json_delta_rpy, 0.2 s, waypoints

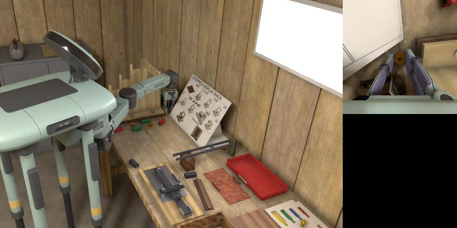R 913 241 22, 6 12 -99, -89 45 0, 28. Base. Camera -455 -1123 1051, 63 61 -48, 71 -70 4

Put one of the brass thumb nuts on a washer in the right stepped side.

{"arm": {"position": {"x": 0.0, "y": 0.0, "z": 0.1}, "grip": 0.15}, "base": {"forward": 0.1, "left": 0.2, "turn_left": 0.0}}
